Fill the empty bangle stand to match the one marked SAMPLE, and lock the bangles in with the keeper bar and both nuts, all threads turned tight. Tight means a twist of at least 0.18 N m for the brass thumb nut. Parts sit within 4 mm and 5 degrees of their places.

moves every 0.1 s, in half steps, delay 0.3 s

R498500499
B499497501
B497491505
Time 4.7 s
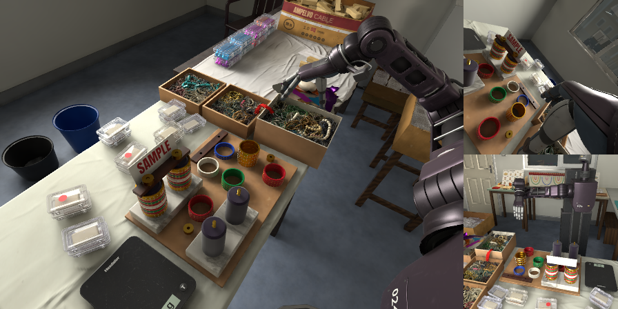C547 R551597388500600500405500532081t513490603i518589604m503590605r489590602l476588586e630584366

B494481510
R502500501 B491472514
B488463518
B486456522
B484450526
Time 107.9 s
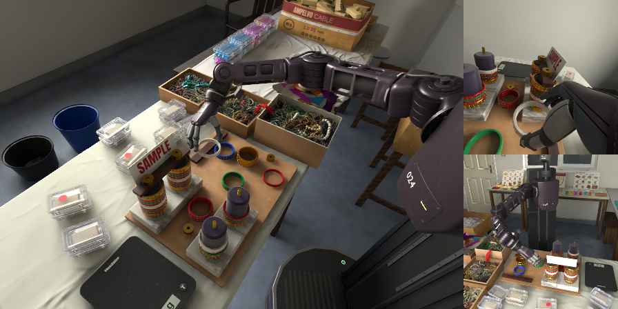C547 R492636387522587457416494446065t515503605i518584606m504578605r489585602l476584588e567594422

R549484397e509488508
R549496394e499486502
R548502398500500500500e491496495
R545504408e488498493
R535508428e484502488
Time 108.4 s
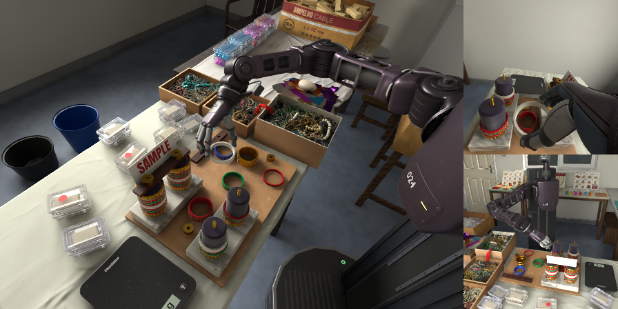C547 R501623368522588457416494446065t515503605i518584606m504578605r489585602l476584588e571588427

R524510449
R514506473
hold
hold
hold
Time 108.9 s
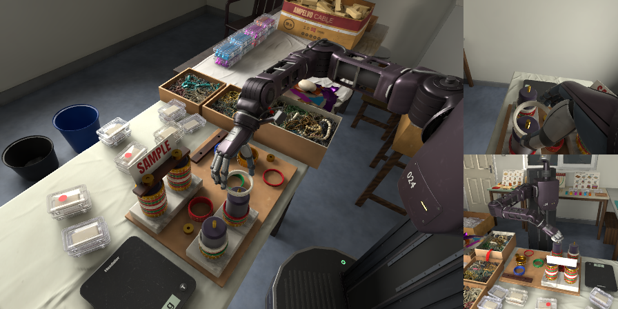C547 R512624346522588457416494446065t515503605i518584606m504578605r489585602l476584588e568587425

R500520500
R500538500
R500540500
R501530498
R501526498
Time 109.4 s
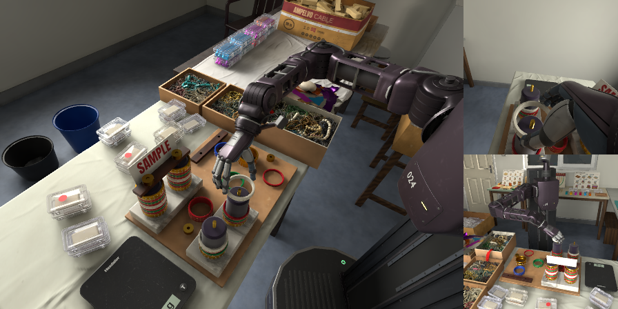C547 R513627344522587457416494446065t515503605i518584606m504578605r489585602l476584588e568588424

R501526498
R501540498
R501554498
R501558498
R501546498
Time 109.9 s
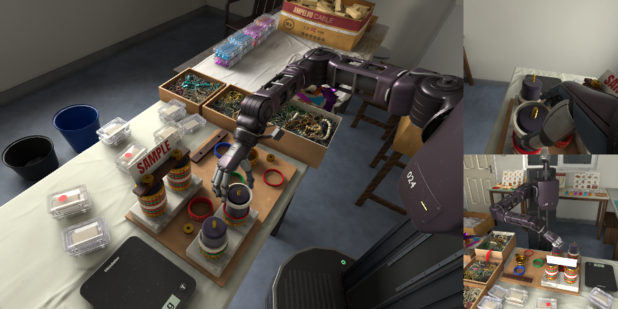C547 R513635344522587457416494446065t515503605i518584606m504578605r489585602l476584588e568592424

R499526497
R501508498
hold
hold
Rt499500500m500499500
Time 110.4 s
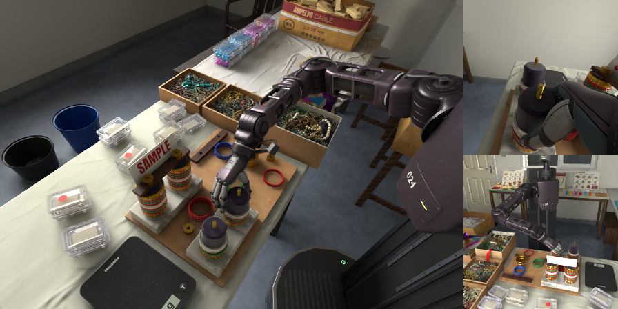C547 R512647344522587457416494445065t515503605i518584606m504578605r489585602l476584588e569598422

hold
Rt500499500i500501500m500501500r500501500l500501500
Rt500498500i500503499m500503500r500504500l500502499
Rt501496500i500503499m500504500
Rr500499500l500501500
R499494497r500496500l500497501
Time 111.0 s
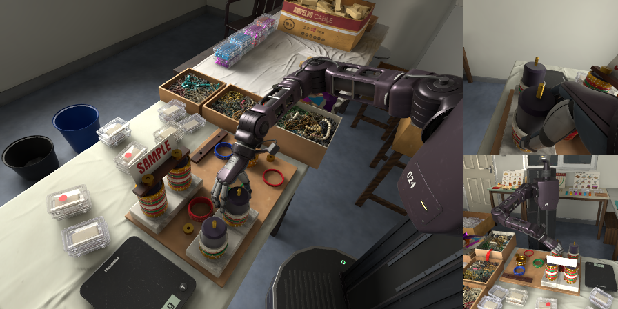C547 R512647344522587457416494446069t515501605i518586605m504579605r489586602l476585587e569598422

R495472497502496501500i500502499
R488452500506490506500e487472499
R473452502513482510500t499498500i500501500m500502500l500501500
R462470505516476512500t498497500i500499500
R453490504517472515500
